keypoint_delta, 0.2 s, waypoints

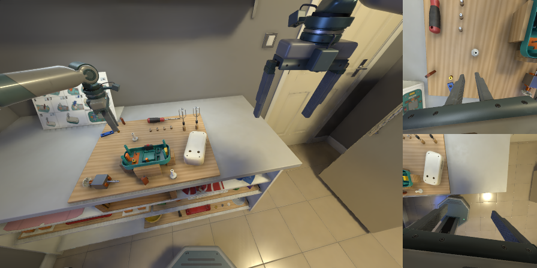R 225 213 313, 0 100 0, 100 0 0, 128. L -431 436 513, 1 100 -1, 41 -1 -91, 30. Base. Camera 1406, 0 69 73, 100 0 0

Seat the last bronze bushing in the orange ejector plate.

R500500500 L465530542488502501506500507 B500500500
